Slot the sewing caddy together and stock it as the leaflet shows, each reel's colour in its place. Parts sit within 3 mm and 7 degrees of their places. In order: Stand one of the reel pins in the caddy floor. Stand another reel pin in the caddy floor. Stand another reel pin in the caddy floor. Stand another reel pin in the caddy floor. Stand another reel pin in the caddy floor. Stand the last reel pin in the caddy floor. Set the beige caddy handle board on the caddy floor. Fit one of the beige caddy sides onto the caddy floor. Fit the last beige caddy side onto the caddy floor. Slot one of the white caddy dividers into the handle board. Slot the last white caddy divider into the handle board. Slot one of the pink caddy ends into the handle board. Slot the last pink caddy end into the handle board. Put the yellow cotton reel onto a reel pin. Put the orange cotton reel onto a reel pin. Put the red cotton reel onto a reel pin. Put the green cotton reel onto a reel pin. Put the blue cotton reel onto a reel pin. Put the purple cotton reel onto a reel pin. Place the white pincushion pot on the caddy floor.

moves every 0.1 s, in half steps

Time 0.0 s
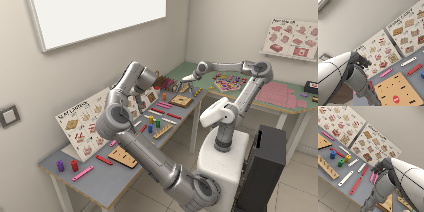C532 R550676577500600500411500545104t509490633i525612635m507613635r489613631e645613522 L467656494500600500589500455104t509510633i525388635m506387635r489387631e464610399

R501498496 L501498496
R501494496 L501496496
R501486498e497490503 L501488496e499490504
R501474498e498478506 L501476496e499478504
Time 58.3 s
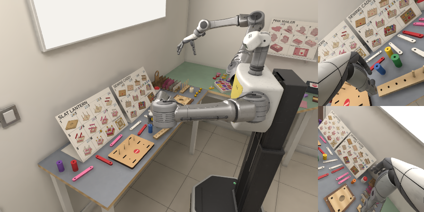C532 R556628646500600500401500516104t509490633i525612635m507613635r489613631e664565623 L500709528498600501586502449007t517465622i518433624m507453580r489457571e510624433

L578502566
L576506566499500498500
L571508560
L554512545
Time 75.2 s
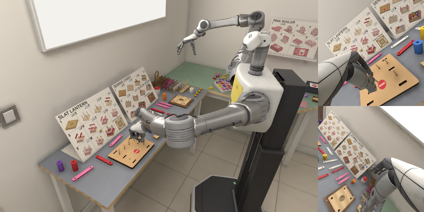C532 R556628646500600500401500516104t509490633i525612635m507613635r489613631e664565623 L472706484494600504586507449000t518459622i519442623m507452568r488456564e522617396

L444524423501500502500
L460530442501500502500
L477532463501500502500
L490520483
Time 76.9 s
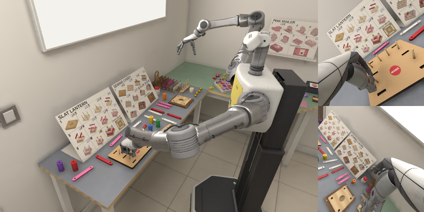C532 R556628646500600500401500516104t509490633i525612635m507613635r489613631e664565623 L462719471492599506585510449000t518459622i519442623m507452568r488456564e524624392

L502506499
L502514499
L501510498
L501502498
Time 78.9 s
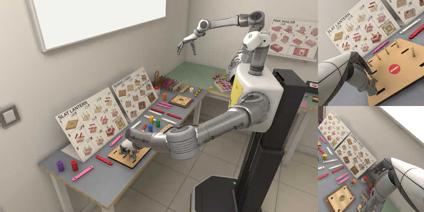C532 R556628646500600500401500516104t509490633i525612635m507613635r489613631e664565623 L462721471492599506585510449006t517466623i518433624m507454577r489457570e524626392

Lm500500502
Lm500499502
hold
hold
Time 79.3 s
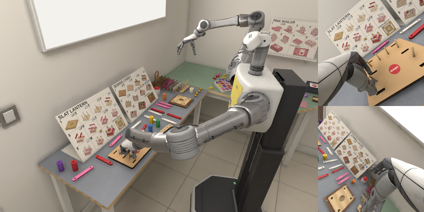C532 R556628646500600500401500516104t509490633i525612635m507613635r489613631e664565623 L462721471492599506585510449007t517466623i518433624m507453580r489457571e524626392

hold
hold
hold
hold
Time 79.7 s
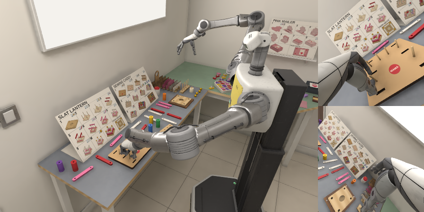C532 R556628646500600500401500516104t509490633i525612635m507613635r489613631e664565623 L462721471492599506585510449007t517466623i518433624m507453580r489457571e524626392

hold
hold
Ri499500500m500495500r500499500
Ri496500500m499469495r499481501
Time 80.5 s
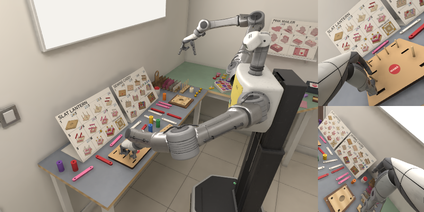C532 R556628646500600500401500516073t509490633i518609635m506549586r488543584e664565623 L462721471492599506585510449007t517466623i518433624m507453580r489457571e524626392

Ri499503499m501498491
Rm500498496r501499493
Rm500499497r500501495
hold
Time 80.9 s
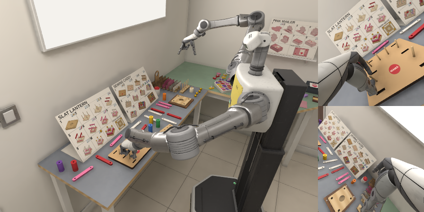C532 R556628646500600500401500516073t509490633i517612634m506547581r490543572e664565623 L462721471492599506585510449007t517466623i518433624m507453580r489457571e524626392

hold
hold
Rt500502501 L502496499
Rt501506501i500496501 L502478499
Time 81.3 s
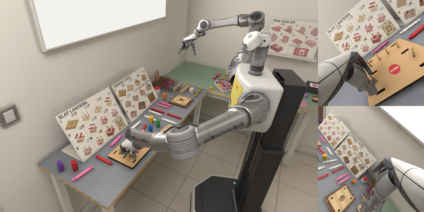C532 R556628646500600500401500516072t509491633i517612634m506547580r489544572e664565623 L462720471492599505585510449007t517466623i518433624m507453580r489457571e524626392

Rt502509501i500493501 L501460496500498500500
Rt502510500i500491500 L497454481501492498500
Ri500491500 L494460461501486498500
Ri500490500 L486460436501480498500e522468473
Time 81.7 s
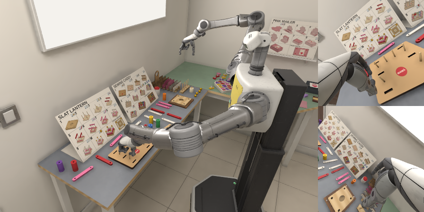C532 R556628646500600500401500516054t511503634i517599635m506547580r489544572e664565623 L461711465492600505589509456007t517466623i518433624m507453580r489457571e526620389

Rt501502499i500490500 L481458416501476498500e527464468
Rt501506500i500490500 L479458408499474496500
Rt501509500i499490500 L480462406499472496500
Rt502510500i500489500 L480464406499472498500
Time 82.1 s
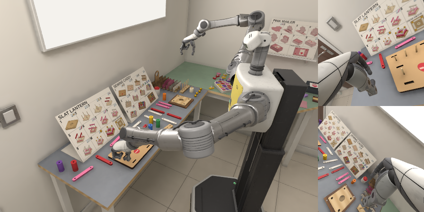C532 R556628646500600500401500516041t512510634i516586635m506547580r489544572e664565623 L456703445494600503596507475007t517466623i518433624m507453580r489457571e533613381

Rt502510500i500489500 L478464405499474498500
Rt502510500i500489500 L478464405499474496500
Rt502509500i500489500 L478466405499472496500
Rt501508500i500495500 L478468405499472498500
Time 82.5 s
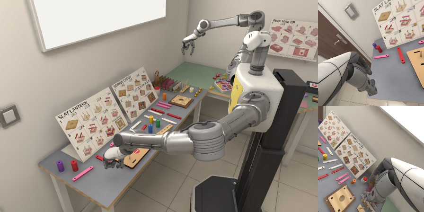C532 R556628646500600500401500516022t514522634i517572636m507547580r489544572e664565623 L451696425496600502600504495007t517466623i518433624m507453580r489457571e540609375

Rt501508500i500495500 L478468403499472498500
Rt502509500i500496500 L478470403499474498500
Rt500501500i500495499 L478474405499474498500e510492494
Rt501512497i502485496m500500498r500500498 L480478406499474498500e505494497
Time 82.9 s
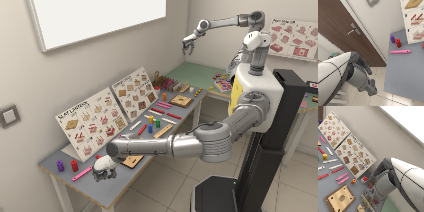C532 R556628646500600500401500516012t515529634i517567635m507547580r489544571e664565623 L445690404498600501599502515007t517466623i518433624m507453580r489457571e544607372

Rt500501500i499500500m501500500r500499500 L480480412499476498500e502498499
Rt500502501i499504501m500500501 L485490432499480498500
Rt499499501i499503501m500500501r500500501 L491502454499486498500
Rt501511497i502489496m500500497r500501498 L495504478
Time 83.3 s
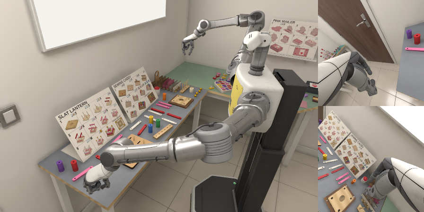C532 R556628646500600500401500516007t516533634i517565635m507547580r489543571e664565623 L442689390501600500596499527007t517466623i518433624m507453580r489457571e544607371

Rt500501500i500501500m500500499r500501500 L500500494499498502500
Ri499506502m500500501
hold
hold
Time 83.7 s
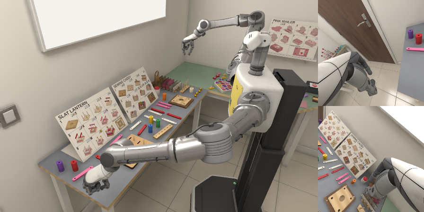C532 R556628646500600500401500516007t516534634i517567636m507547580r489544571e664565623 L442689390500600500596500528007t517466623i518433624m507453580r489457571e544608371

Ri500501500
R504498499 L501498502
hold
hold
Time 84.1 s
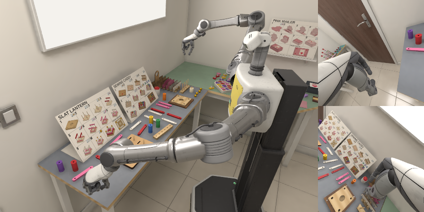C532 R556627646500600500401500516008t516533634i517568636m507547580r489544571e664565623 L442689391500600500596500528007t517466623i518433624m507453580r489457571e544608371

hold
hold
hold
hold
R492502498501496502500
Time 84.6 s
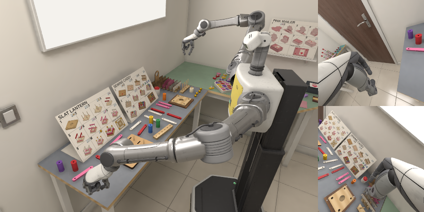C532 R556627646500600500401500516008t516533634i517568636m507547580r489544571e664565623 L442689391500600500596500528007t517466623i518433624m507453580r489457571e544608371

R473508493504490507500e479504515
R454514488505484512500e470504521
R437520481508478517500e461510529
R421524477510474523500e455518536
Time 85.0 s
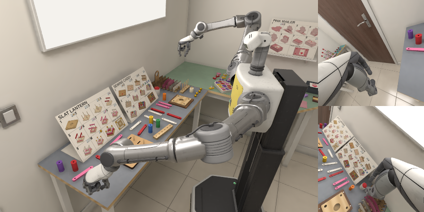C532 R546630643492600504400492504008t516533634i517568636m507547581r489544571e658566627 L442689391500600500596500528007t517466623i518433624m507453580r489457571e544608371

R412528474513474530500e447526542
R405530475515476535500e443536549
R400526480518482540500e442548555
R396514493519490544500e443562557
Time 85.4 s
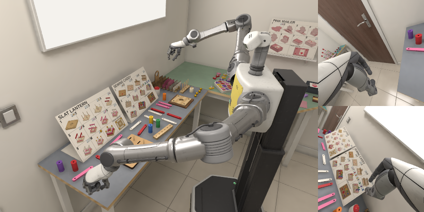C532 R524636639468594512406470485008t516533634i517568636m507547581r489544571e647573637 L442689391500600500596500528007t517466623i518433624m507453580r489457571e544607371

R399492515520502549500e448576556
R403464545521520553500e456590557
R416432583519538553500e461602554
R442412625511554544500
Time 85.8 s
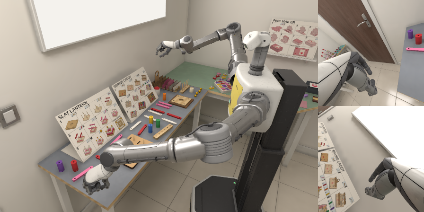C532 R501628649440574530420441489008t516533634i517568636m507547581r489544571e637590648 L442689391500600500596500528007t517466623i518433624m507453580r489457571e544607371

R479412656502566530500e470616542
R518438666491568512500e472618534
R548482655478562496500e472614526
R569528630468552481500e476610519
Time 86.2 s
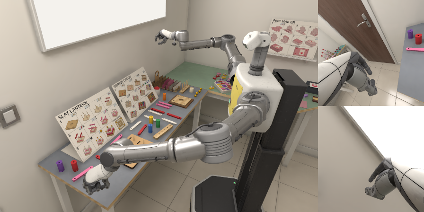C532 R501615679449570550430433523008t516533634i517568636m507547581r489544571e633611654 L442689391500600500596500528007t517466623i518433624m507453580r489457571e544607371

R576562595460538471500e474602512
R575582561456522463500e471592507
R569588529456506463500e475578502
R561584504459494466500e482568497
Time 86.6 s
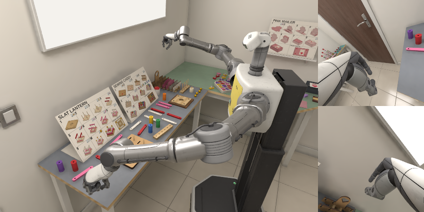C532 R519633697480593529425466557008t516533634i517568636m507547581r489544571e629631656 L442689391500600500596500528007t517466623i518433624m507453580r489457571e544608371

R551570489464488472500e485552496
R540556482469486477500e485538496
R529538483476486483500e485528496
R520520487486490492500e490518497
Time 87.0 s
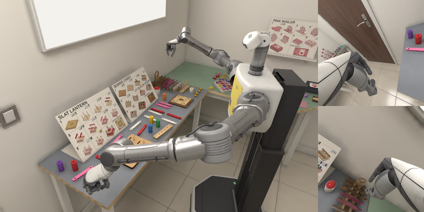C532 R528647694494600506416492553008t516533634i517568636m507547581r489544571e627641655 L442689391500600500596500528007t517466623i518433624m507453580r489457571e544608371

R510508492493494496500
hold
hold
hold
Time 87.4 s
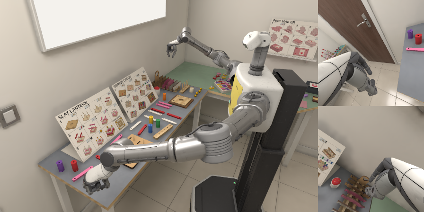C532 R529648693496600502414495551008t516533634i517568636m507547581r489544571e627642655 L442689391500600500596500528007t517466623i518433624m507453580r489457571e544607371

hold
R488514513
R471530530502500501500
R457546544501500502500
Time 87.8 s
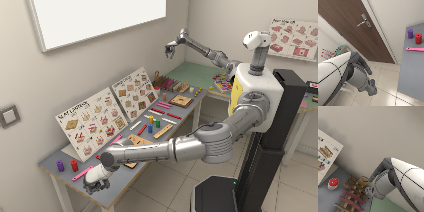C532 R526651696496600502414495551008t516533634i517568636m507547581r489544571e624642655 L442689391499600500596500528007t517466623i518433624m507453580r489457571e544607371

R448556555
R443562559503500505500
R443562559505500505500
R443562557
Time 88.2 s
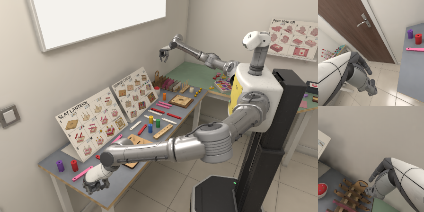C532 R512666710494600503414494551008t516533634i517568636m507547581r489544571e610646653 L442689391500600500596500528007t517466623i518433624m507453580r489457571e544607371

R444564555505500503500
R446566554505500505500
R451566551
R463556538503500503500
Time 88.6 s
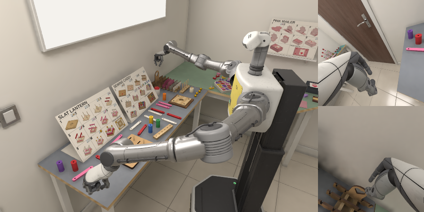C532 R501681722492600503414492551008t516533634i517568636m507547581r489544571e590646647 L442689391500600500596500528007t517466623i518433624m507453580r489457571e544607371

R475542522
R491522510506500502500
hold
R504500499
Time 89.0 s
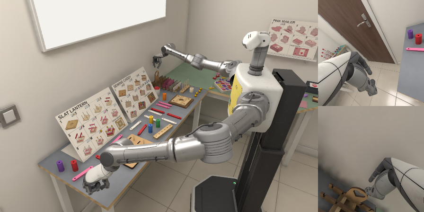C532 R498685724491599505414490550008t516533634i517568636m507547581r489544571e582644644 L442689391500600500596500528007t517466623i518433624m507453580r489457571e544607371

hold
hold
hold
hold
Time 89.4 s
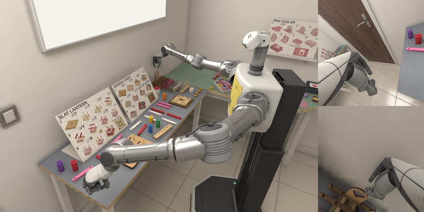C532 R498685725491599506414490550008t516533634i517568636m507547581r489544571e582644644 L442689391500600500596500528007t517466623i518433624m507453580r489457571e544607371

R503496495
R506496493
hold
hold
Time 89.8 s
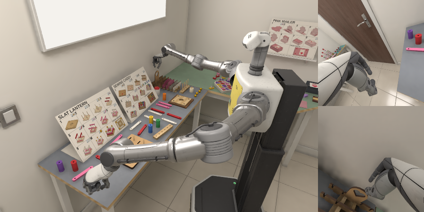C532 R499685724491599506414490550008t516533634i517568636m507547581r489544571e583645644 L442689391500600500596500528007t517466623i518433624m507453580r489457571e544607371

hold
R505514495498500499500
R508530494497500497500
R507538496
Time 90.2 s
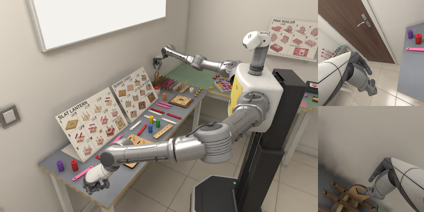C532 R499690724493600504414492550008t516533634i517568636m507547581r489544571e582645644 L442689391500600500596500528007t517466623i518433624m507453580r489457571e544607371

R505534495499502498500
R505530495
R505526497
R505514497
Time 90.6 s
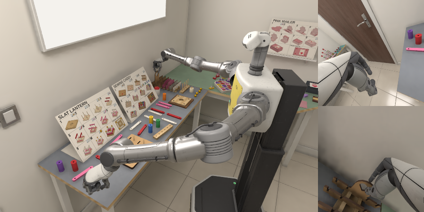C532 R500697724494600503414493551008t516533634i517568636m507547581r489544571e580647642 L442689391500600500596500528007t517466623i518433624m507453580r489457571e544607371

R503502497
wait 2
Rt500502500i500498500
Rt501505500i501495500
Ri501494500
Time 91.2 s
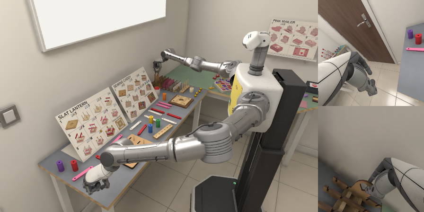C532 R499697724494600504414493551003t516536634i517564636m507547580r489544571e580647642 L442689391500600500596500528007t517466623i518433624m507453580r489457571e544607371

Rt501504500i501494500
Rt500504500i500494500
Ri500494500
Rt500504500i500495499
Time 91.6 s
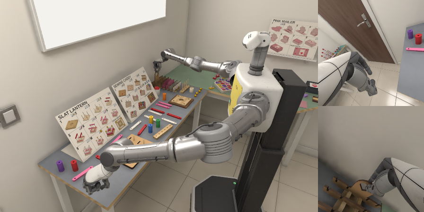C532 R499697724494600504414493551000t517539634i517559636m507547580r489544571e580647642 L442689391500600500596500528007t517466623i518433624m507453580r489457571e544607371

Rt501511496i502487495m500500498r500500499
Rt503524490i505477489m500500496r500500497
Rt504533484i507468482
R503494495t504532484m500500497r500500497
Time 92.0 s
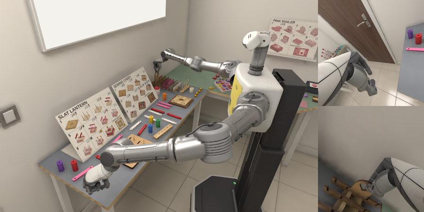C532 R499697724494600504414493551000t517541634i518557635m507547577r489544569e580647642 L442689391500600500596500528007t517466623i518433624m507453580r489457571e544607371

R503482495t504532484i507468482m500500497r500500497
R505466497t504532484m500500497r500500497
R505452497t504531485m500500497r500500497
R503448495t504531485m500500497r500501497
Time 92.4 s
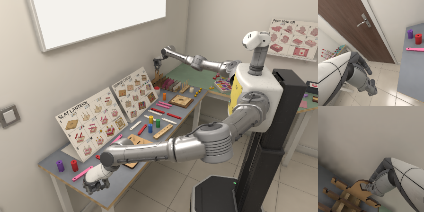C532 R500691724494600504414493551000t517542634i518557635m507547573r489544565e582646643 L442689391500600500596500528007t517466623i518433624m507453580r489457571e544607371

R503450497t504532484m500500497r500501497
R503460497t504532484m500500497r500501497
R503476497t504532484m500500497
R503490497t504531485m500501498r499501498
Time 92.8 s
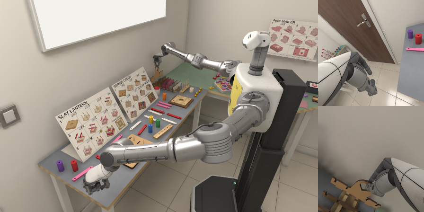C532 R500683724494600504414493551000t517542634i518557635m507548569r489545561e582643644 L442689391500600500596500528007t517466623i518433624m507453580r489457571e544607371

Rt503531485m500501498
Rt504531485r500501499
Rr500498504
hold
